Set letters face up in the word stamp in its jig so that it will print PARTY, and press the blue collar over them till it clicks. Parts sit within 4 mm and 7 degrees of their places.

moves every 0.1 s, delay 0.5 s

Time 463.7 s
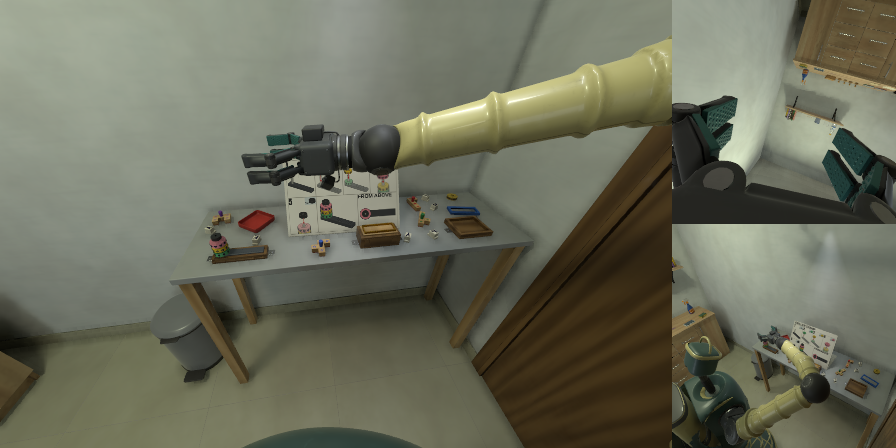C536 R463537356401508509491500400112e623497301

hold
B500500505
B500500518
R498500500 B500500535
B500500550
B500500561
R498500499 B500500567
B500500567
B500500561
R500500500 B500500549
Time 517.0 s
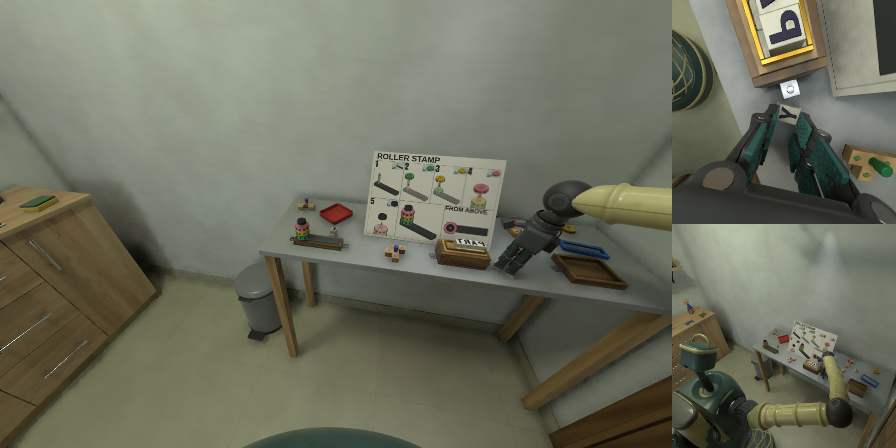C536 R628622366491599509571500571024e671527253

R497454500499504500500e495485492
R491455502498513500500
R483468505496525500500
R477482508495534500500e473461518
R475491509496537500500e472463520
R475496507497537499500e471466520
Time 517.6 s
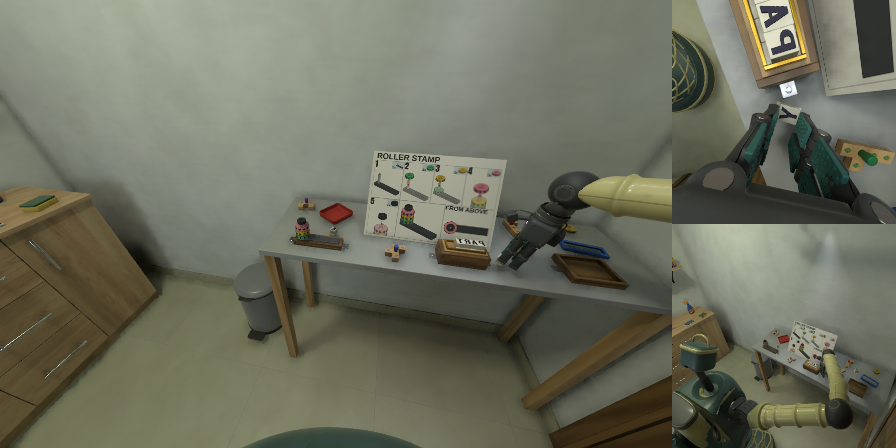C536 R628611366490599510572500570024e670524250

R476497507497537499500
R476498507497536499500
R475498508498537499500e463468521
R475499508499537499500e462470521
R476499508499537499500e460471520
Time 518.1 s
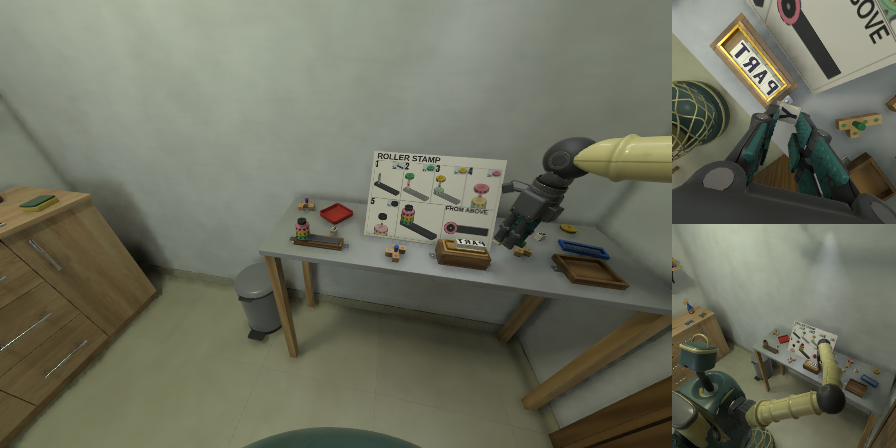C536 R619599370495600507597503523024e656505258

R476498508499537498500e457472520
R476498507500537497500e454473520
R476498507501537497500e452475519
R476499507501537498500e450477519
R476499507501537498500e448480518
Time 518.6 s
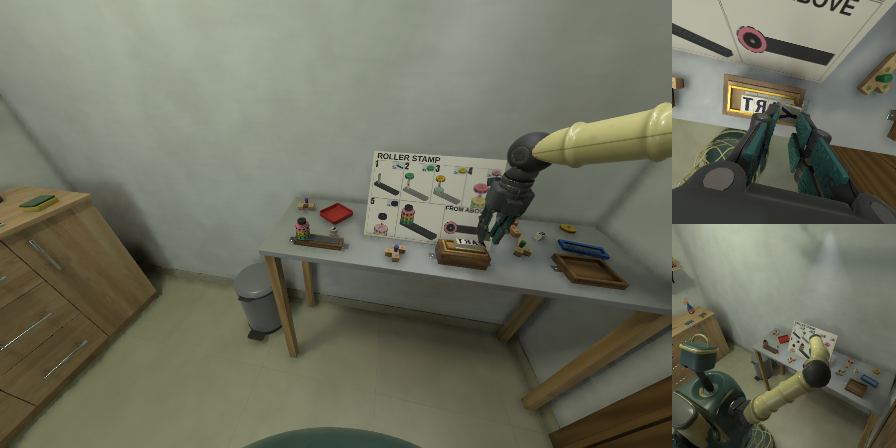C536 R607598374501600504593501463024e640490268

R476499508501537497500e447482517
R477500508502536496500e447485517
R479503507503534496500e449488517
R484509505502527497500e459494516
R492517502501516499500
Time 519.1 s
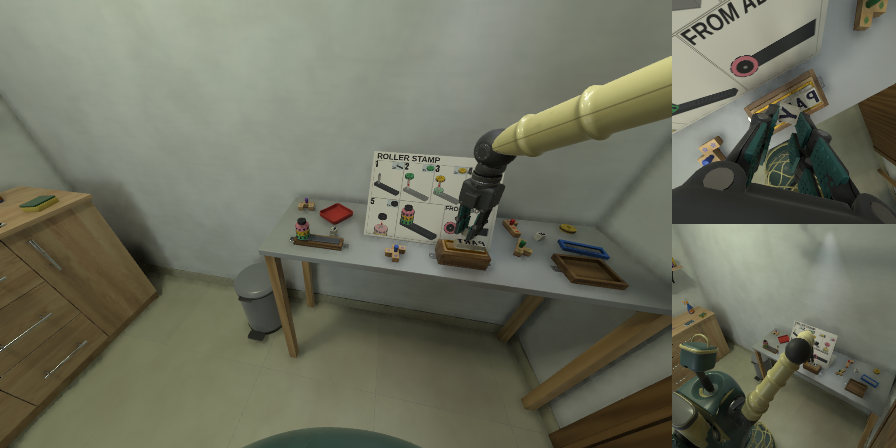C536 R594598378507600501547497412024e615476279

R499517501501508500500
R501509500
hold
hold
hold
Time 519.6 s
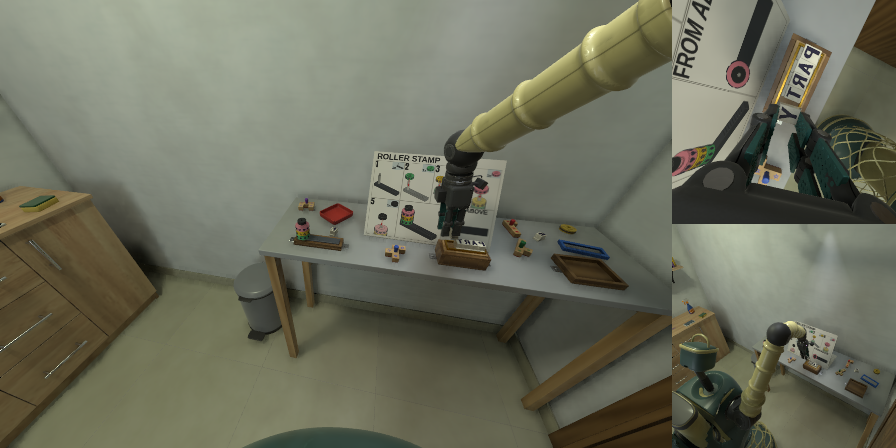C536 R583599382513599497486499401024e588469288

hold
hold
hold
R500500500
hold
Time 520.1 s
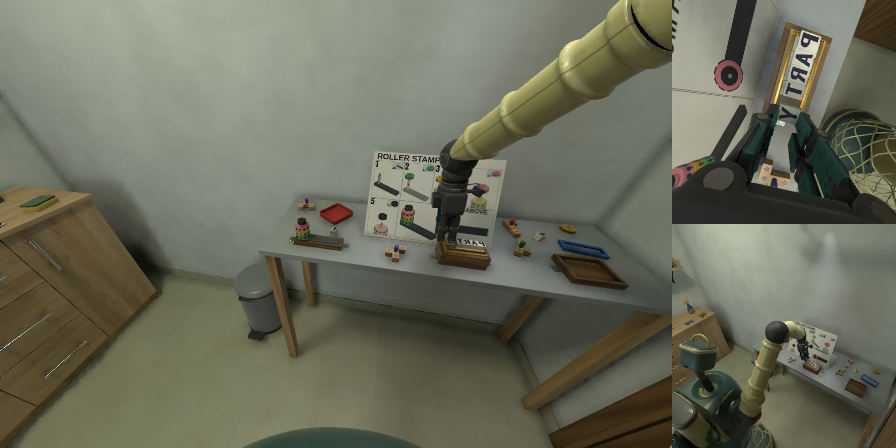C536 R583604382513599497479500402024e585470291

hold
R500500500
R501501499
R503503499
R504503499500500499500
R504503499
R502503499
R502504500
R501505500
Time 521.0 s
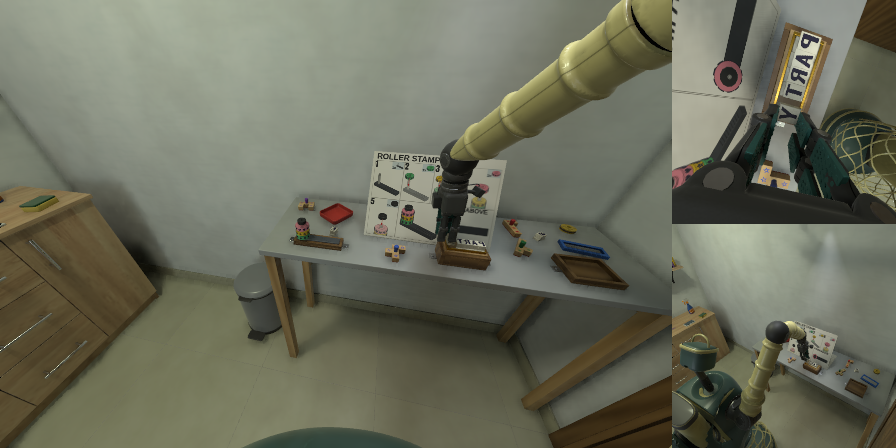C536 R583604382513599497479500402024e585470291

R500505500
R500505500
R500505500
hold
hold
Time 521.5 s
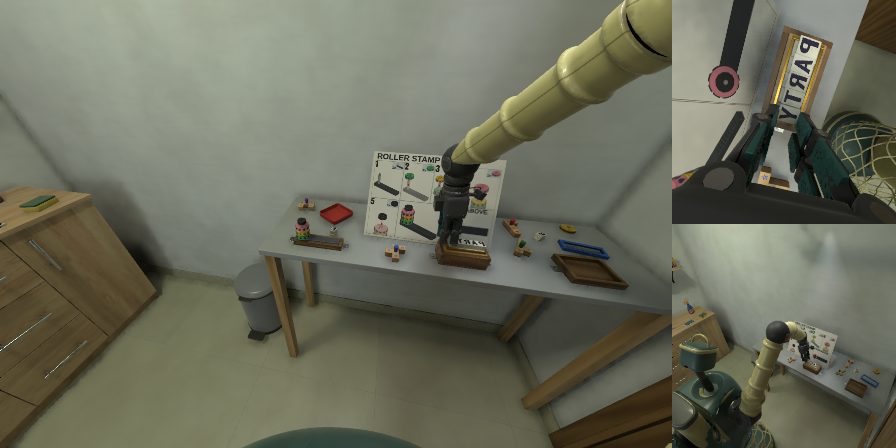C536 R585607382513599497479500402024e585471292

R500500500
hold
hold
hold
R500500500500500500515
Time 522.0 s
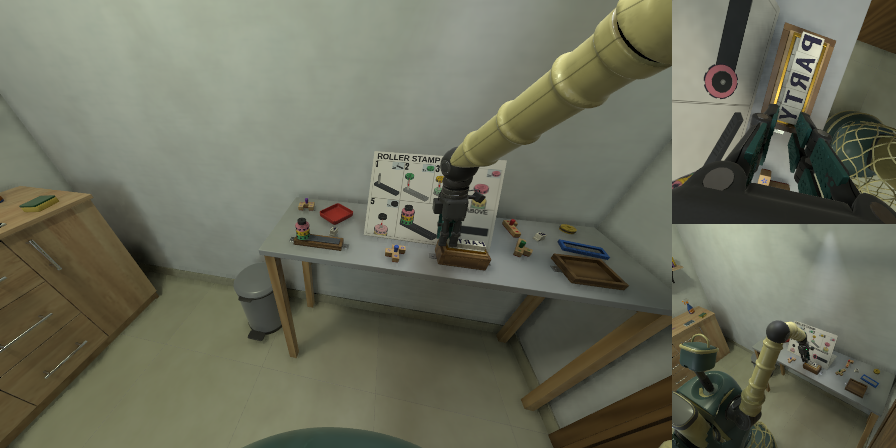C536 R585608382514599497479500402024e585471294

R500500500500500500511
hold
hold
R499495500
R499485500
R506478498500500500505
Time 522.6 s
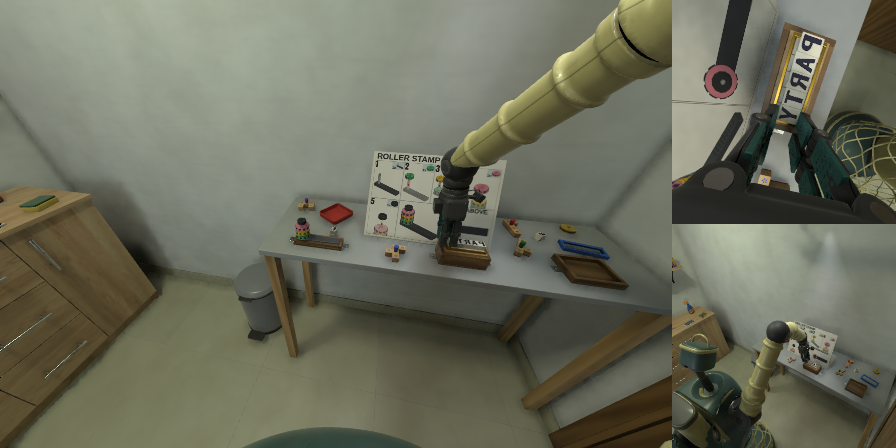C536 R585608382513599497479500402035e585471293

R523478495500501501500e518495482
R540485493500502501506e529499481
R550494492500502501500e533502483
R552500491500502501506e533505486
R553501490501502501500e532506486
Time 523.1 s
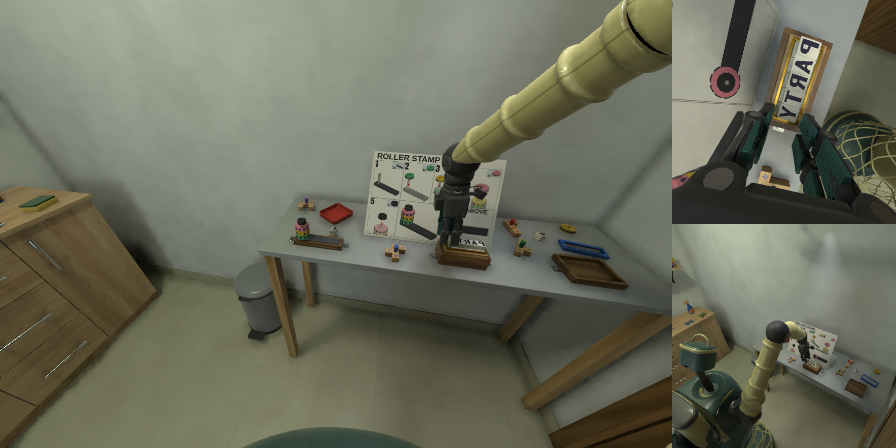C536 R586603381513599497479500402040e586470290

R553501490501502502506e531507486
R554501490500503501500e531509486
R554501492500503501506e531510487
R553501493501502501500e529511489
R553501495501502501503e529512491
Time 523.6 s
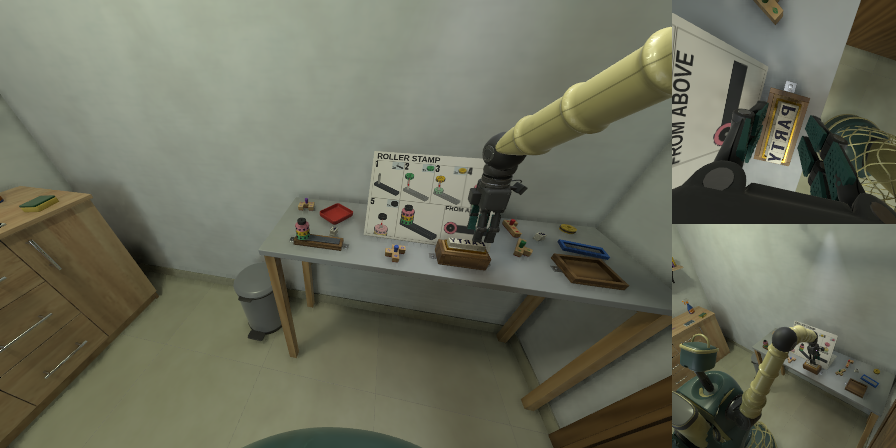C536 R611600377511599498476500403051e603471281

R553501499500503501500e528515495
R553501504500503501500e527518499
R554502508500502501500e526520502
R552501510501502501500e524522505
R551501513501503500500e522523509
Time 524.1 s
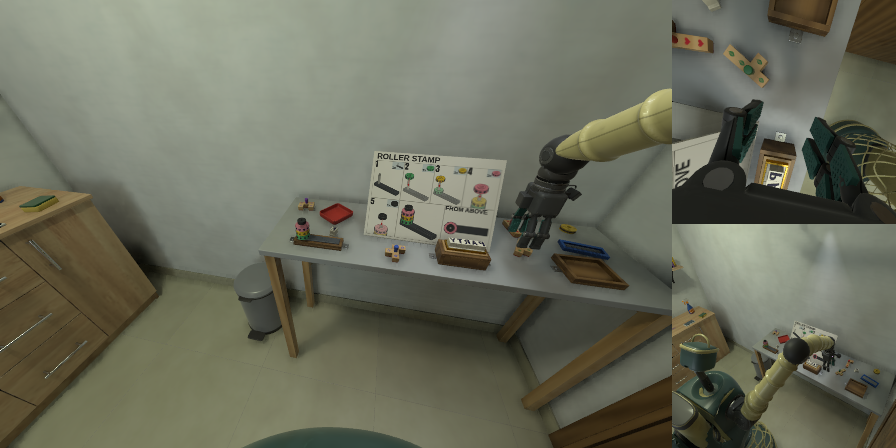C536 R640600372507600499472501404066e620477274

R551501515501503500500e521525512
R551501517500502501500e520527515
R551502517500502501500e519529516
R550502517501502501500e518530517
R549504516501502501500e516532519
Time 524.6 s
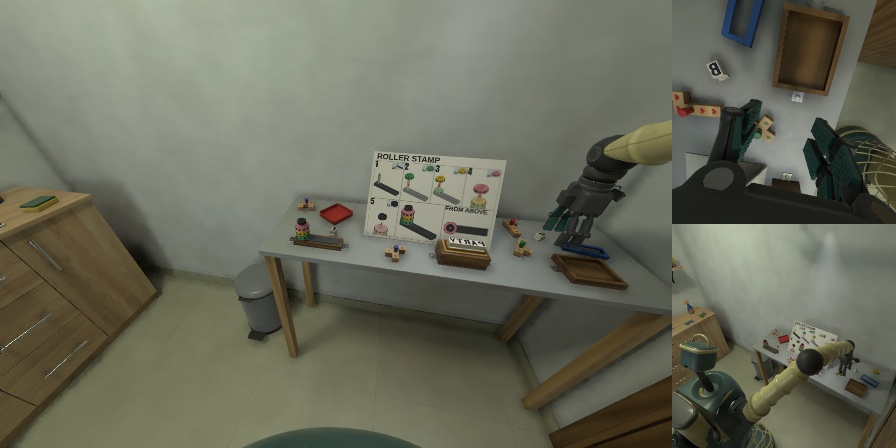C536 R669601376504600499467500406066e634488275

R545510515501502501500e514534521
R537520512501502500500e513533519
R524530508e510528515
R512533504501501499500e507521511
R503529503e505514507
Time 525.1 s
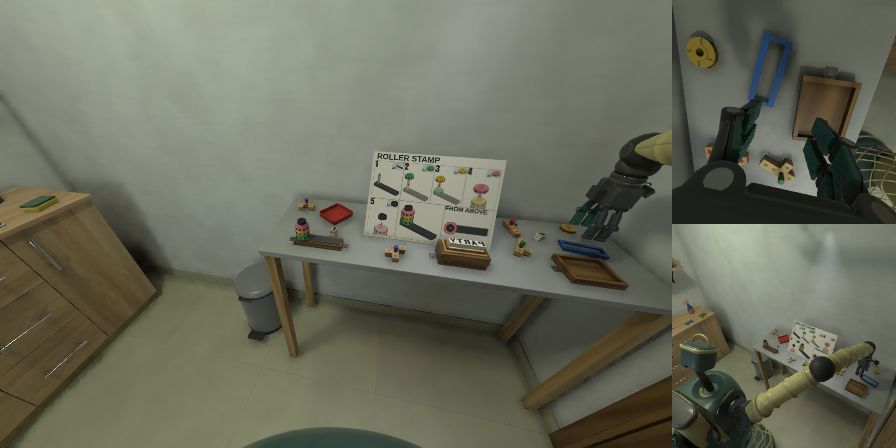C536 R697603385500600499463499407066e645505284

R498520501
R497510500
hold
hold
hold
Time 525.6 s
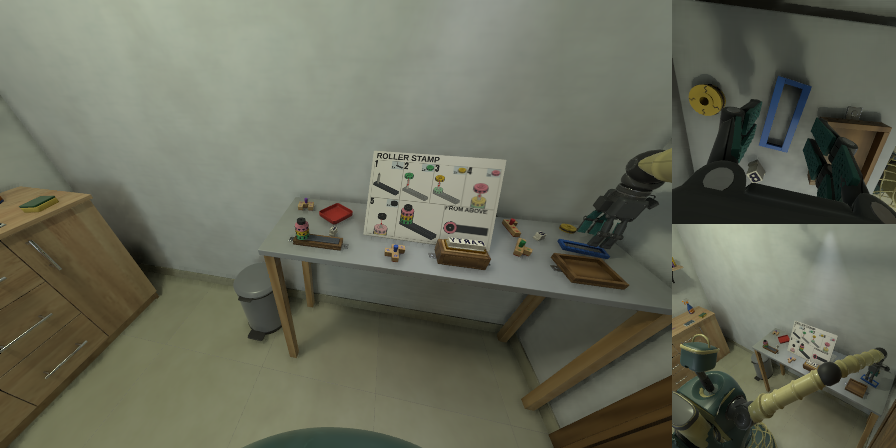C536 R709617388500600499461499408066e649519291

hold
R500505499
R500511499
R499512499
R499509499
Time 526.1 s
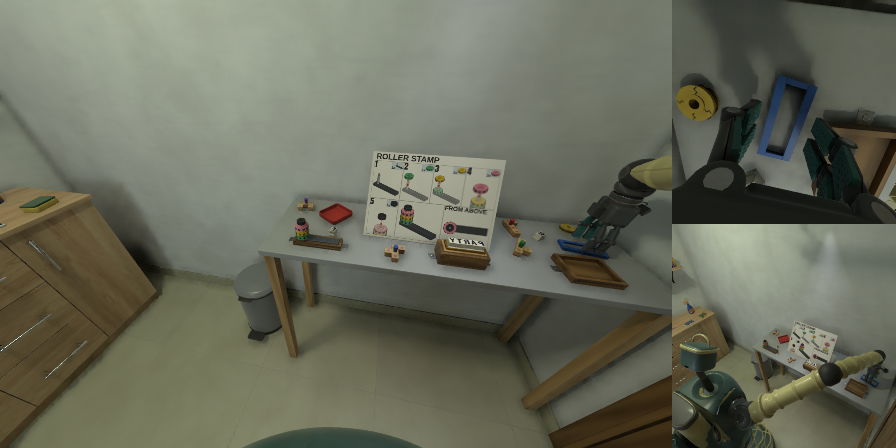C536 R708620388500600500461500408066e650519292

R499505499
hold
hold
hold
hold
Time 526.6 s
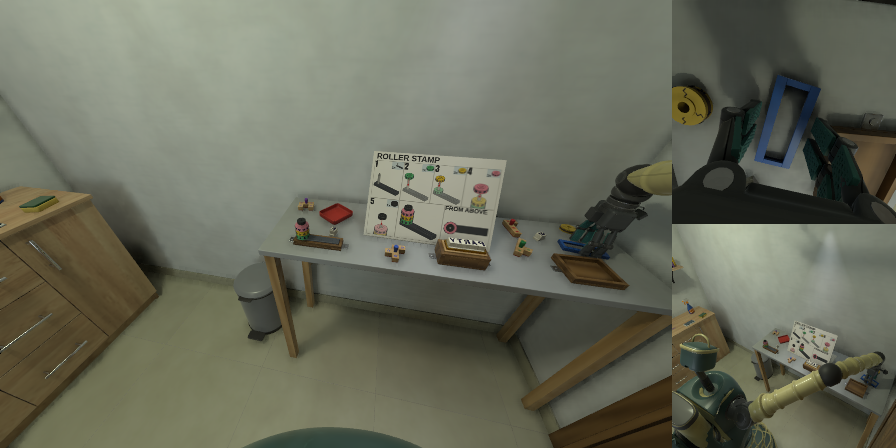C536 R709625388500600500461500408066e651521293

hold
R499498500
R498498500
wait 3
R499499500500500501473
hold
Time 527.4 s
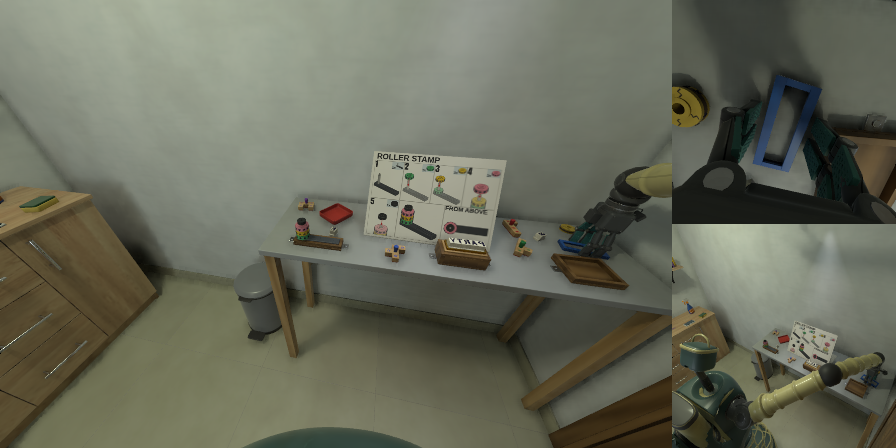C536 R708625388500600500461500408066e651521293

R500499499500500500500
hold
R499493500
R499481500
R499467500
R499456500e495485492
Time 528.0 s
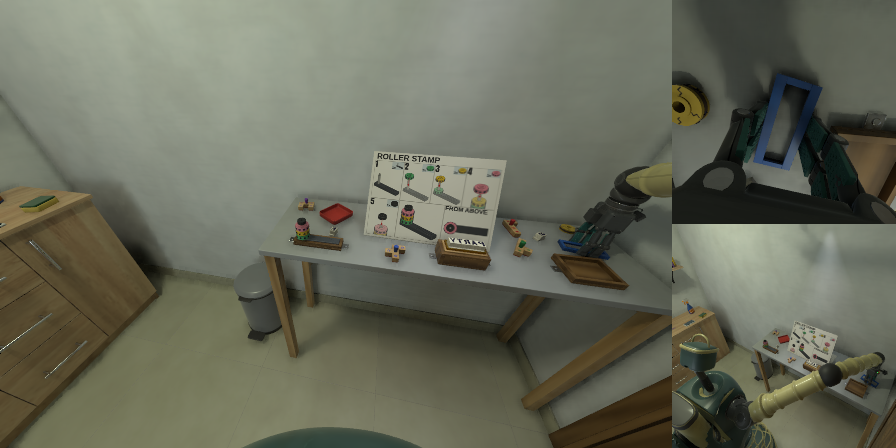C536 R708625388499600500461499408050e651521293

R494452499e494482490
R485452496500499500500e492476487
R472463493e489471484
R459478489499498500500e487469481
R450492488499497500500e487470481
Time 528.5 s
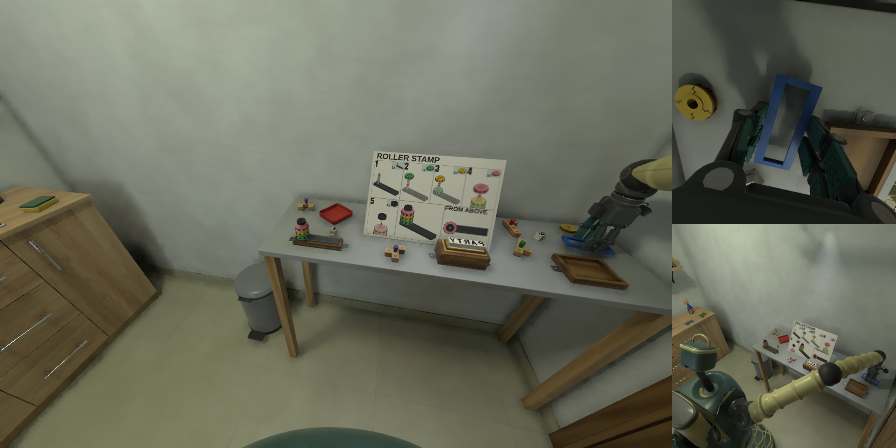C536 R708616388499600500461500408050e649516290

R447498488499497500500e486472482
R447500487499497501500e485474483
R446499487500497501500e484476485
R445499488500497501500e483477487
R445499489e482479490
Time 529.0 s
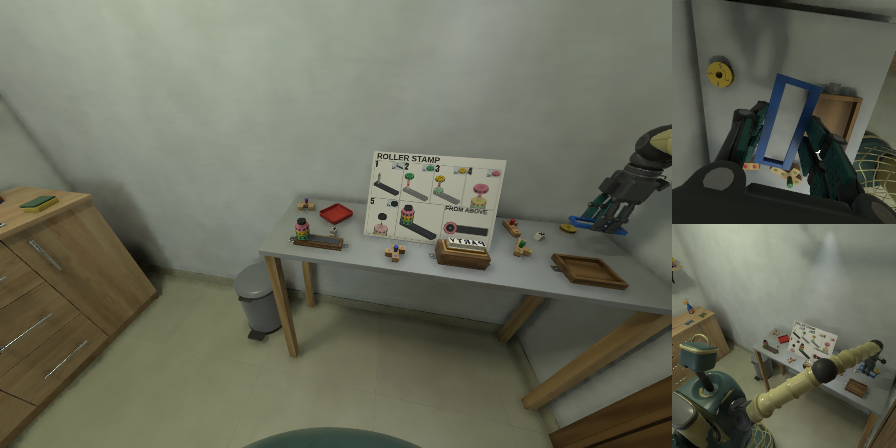C536 R695597385500600500463500407050e643501281

R446500491499498500500e482481493
R446500494499497500500e481483496
R446499497500497501500e481484499
R445500498500497501500e480486501
R445500500500497501500e479487504
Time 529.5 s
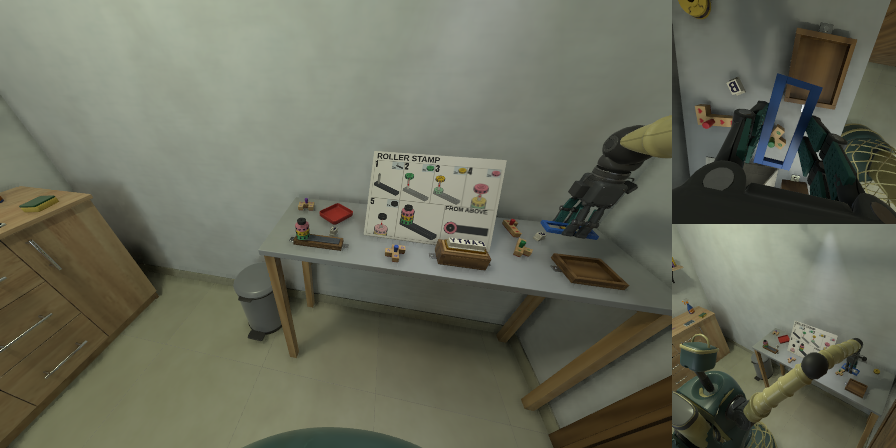C536 R666597379500600500468500405050e634487273

R445500501500497501500e478488506
R445499502500497501500e478489507
R445500502500497500500e477490508
R447501502500498500500e477491509
R448503502500498501500e478493510
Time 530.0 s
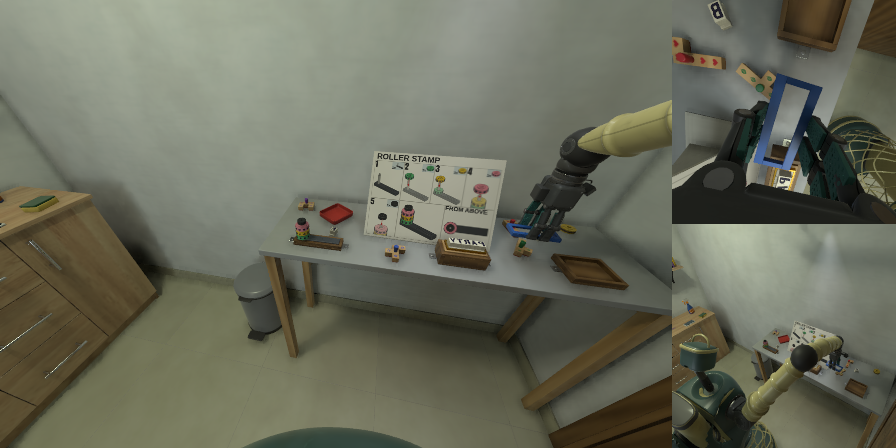C536 R637597376500600500473500404050e622479274

R459508502500498501500e483497511
R477516501
R492516500500499501500
R499509500
R500501500
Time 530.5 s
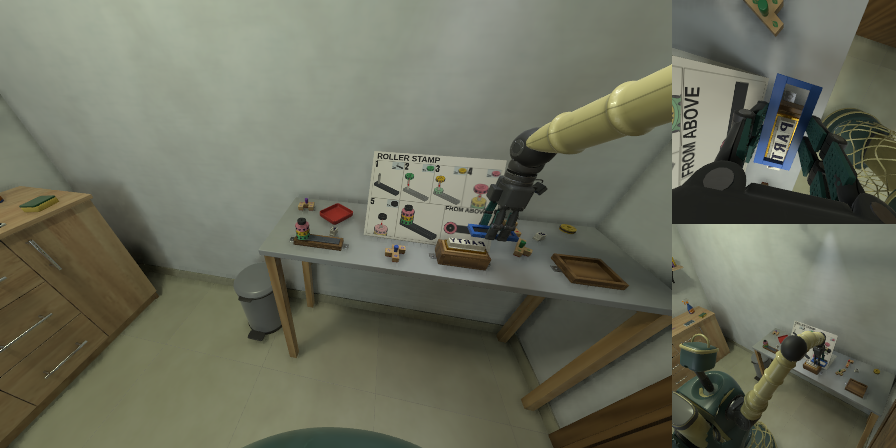C536 R608598378501600500478500403050e609473278

hold
hold
hold
hold
R500500500
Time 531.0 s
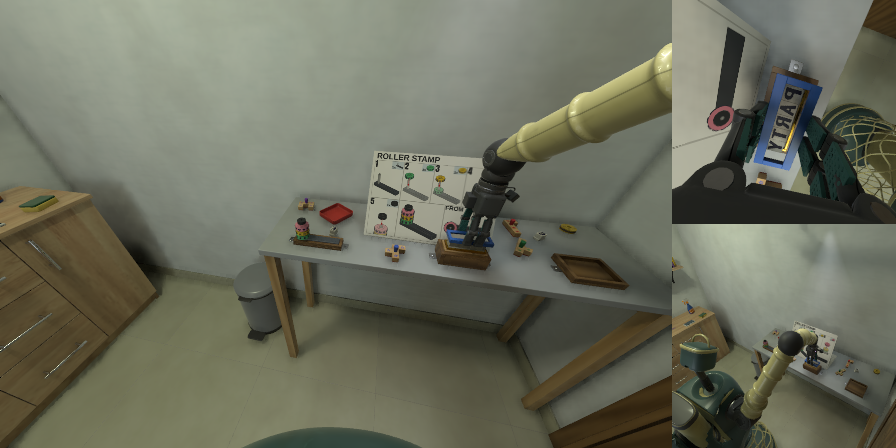C536 R600603378500600500480500402050e607474282

hold
hold
R500500500
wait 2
R500502500
R499504500
R499505500500500499500
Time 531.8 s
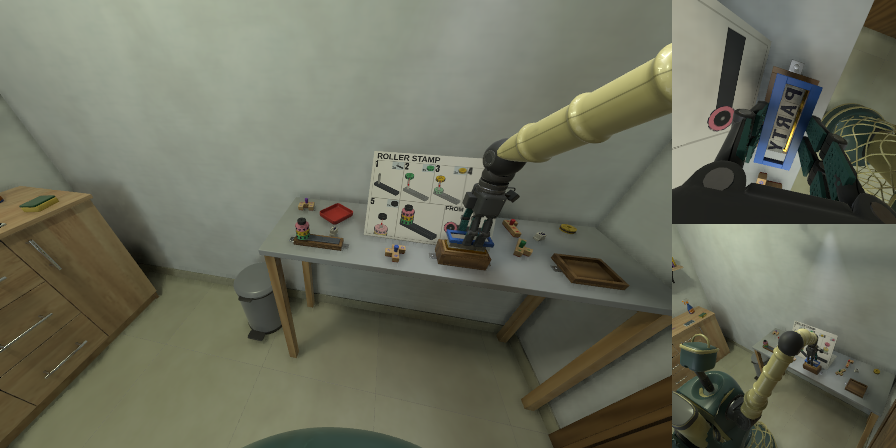C536 R600603378500600500480500402050e607474282

R499505500
R499504500
R499505500
R499505500
R499505500
R500504500
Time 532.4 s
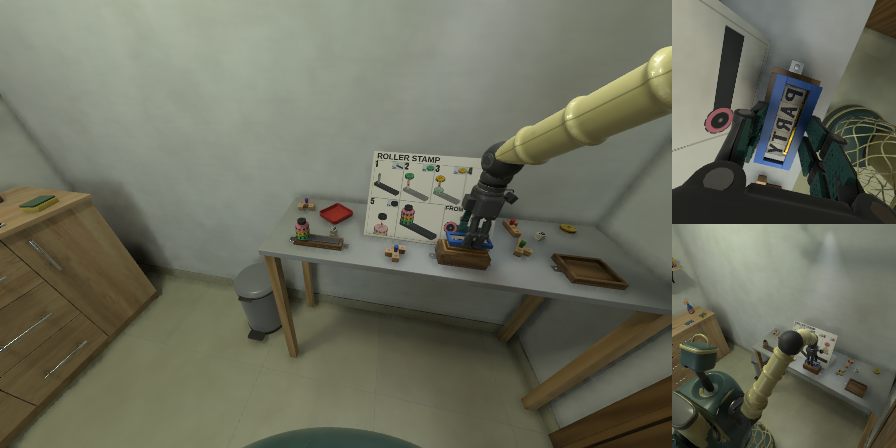C536 R600605378500600500480500402050e606474284

R500504500
R500504500
R500505500
R500505500e502502503
R500507500500500499500e500502504
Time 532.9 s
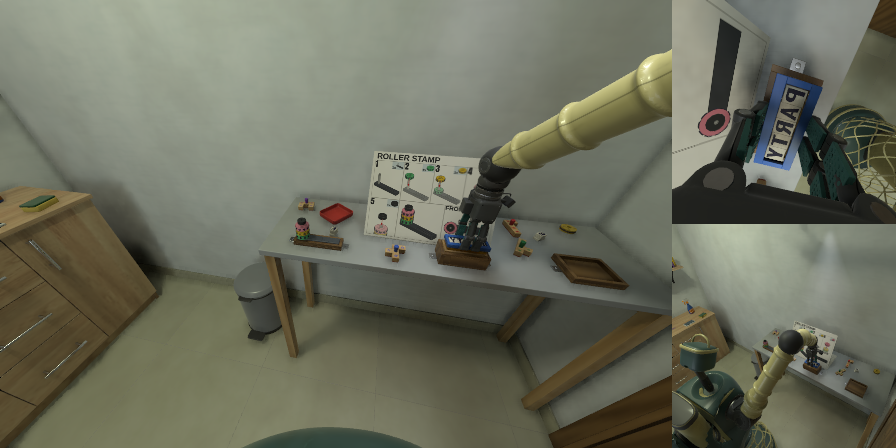C536 R600608378500600500480500402050e606475285

R499508500
R499508500
R499507500
hold
R500500501500500500500
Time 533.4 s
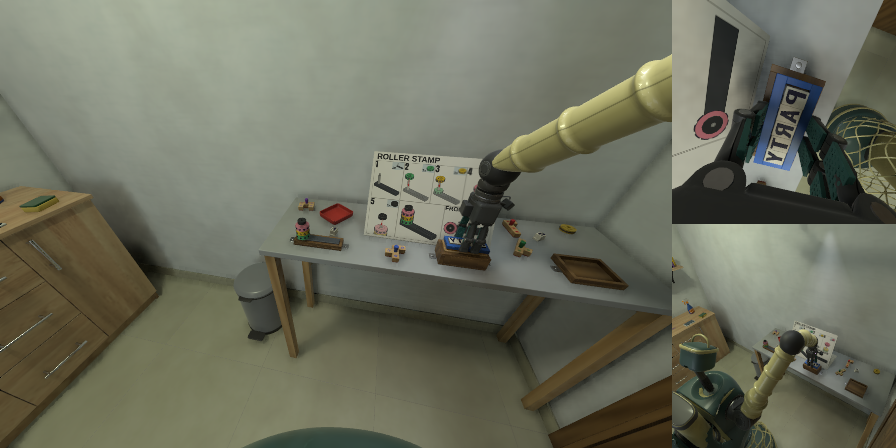C536 R600610379499600500480500402051e607476286

R500500500
hold
hold
hold
hold
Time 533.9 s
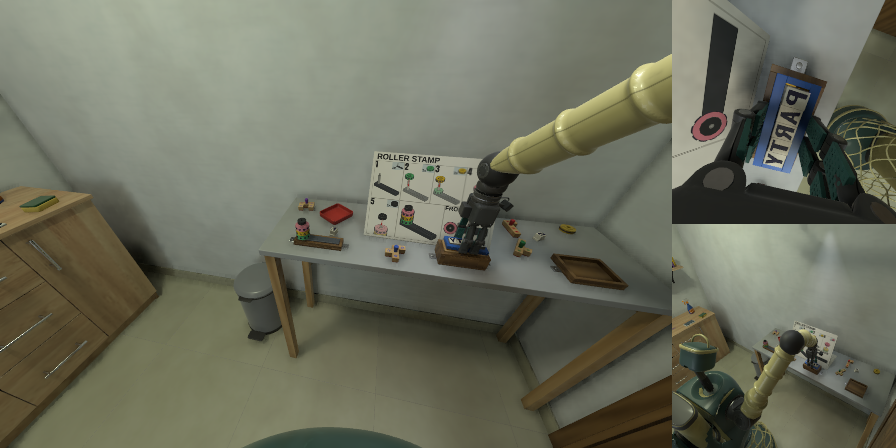C536 R600611379500600500480500402050e606476287

R499500500499500498500
R498499500499499497500
R498499500499499497500
R499499500499499497500
hold
hold
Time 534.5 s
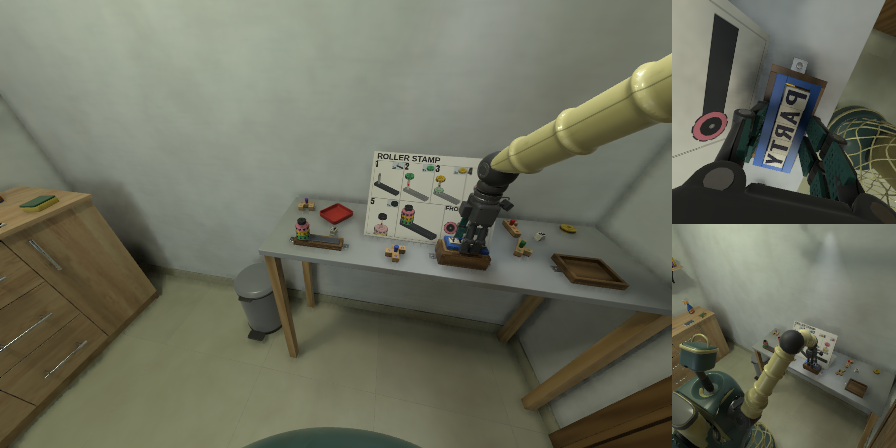C536 R599611379501600500480500402050e605475287

hold
R500500500
R499502500500500499500
R499504501
R499504501500500499500
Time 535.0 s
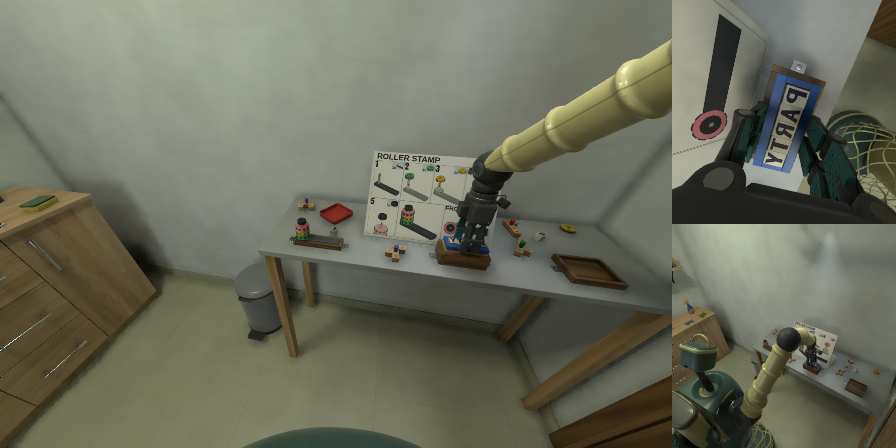C536 R599610379505600498481499402050e601474288

R500504500500499499500
R500504500
R500505501500499499500
hold
hold
R500502501
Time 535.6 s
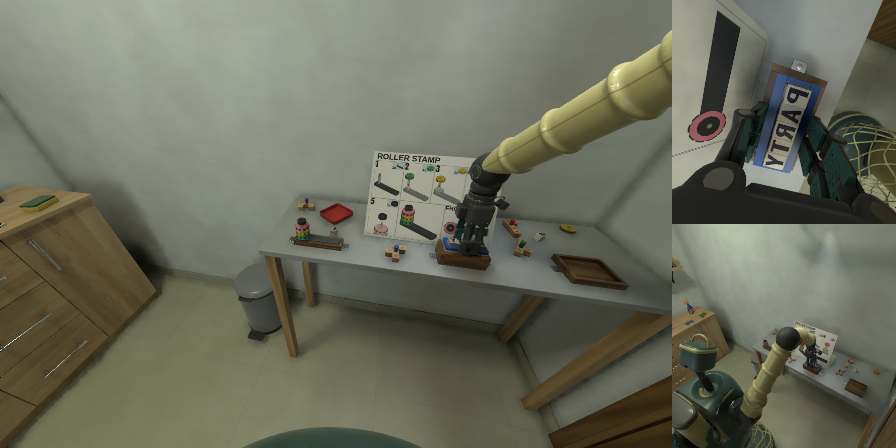C536 R599612379506600498481500402050e600474290

R500500501
R500498501
R500496501
hold
hold
hold
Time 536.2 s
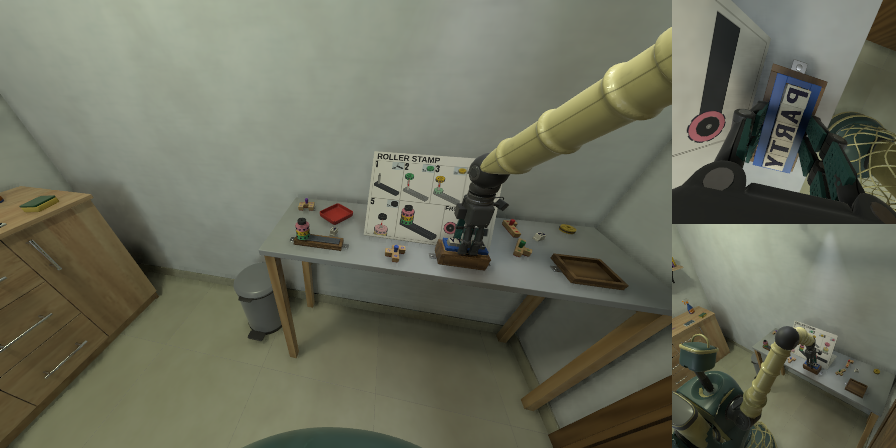C536 R599612379507600499481500402050e599474290

hold
R500500500500499500514
R500500500500499500509
hold
R499500500
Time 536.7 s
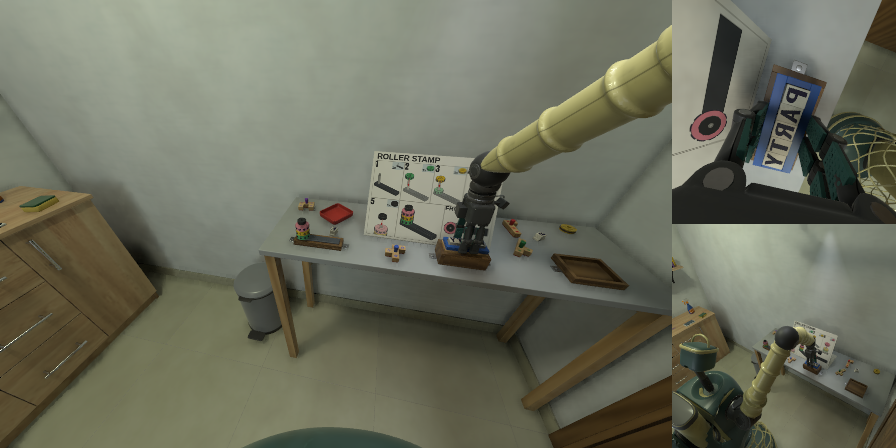C536 R599611379507600498481500402050e599474289

hold
R500500500501500501500
R501499500501500503500
R501499499501500504500
R501499499500500503500
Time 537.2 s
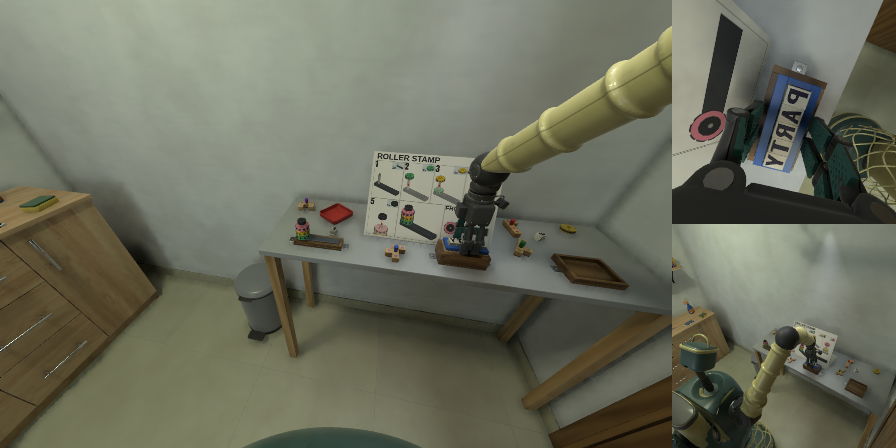C536 R599611379507600498482500402059e599474289

R500499499500500503500
R500499500501500503500e514504495
hold
R500500499500500501500
hold
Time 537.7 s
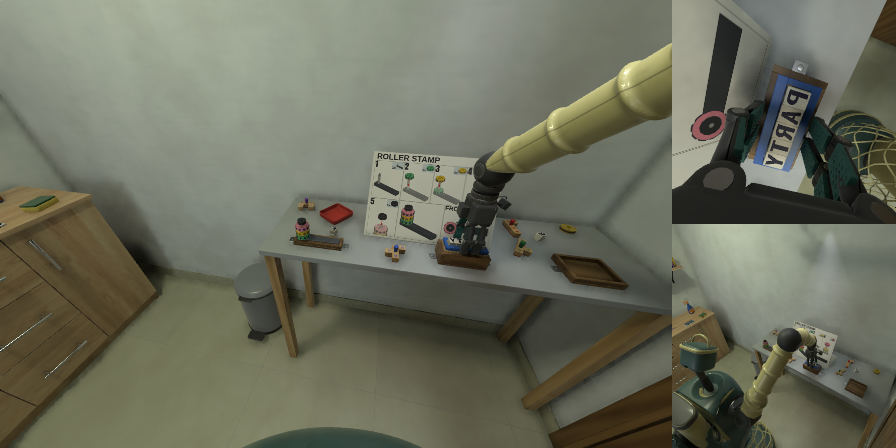C536 R599611379503600500482500402059e602475288

hold
R500500500500501500500
R500501501500502500480
hold
R500500500
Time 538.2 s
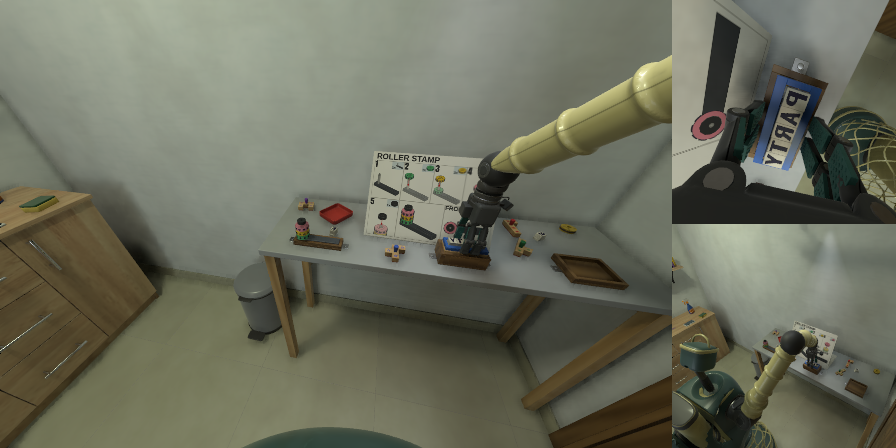C536 R600611378500600500482500402059e607476286

hold
hold
hold
R500495500
R500490500
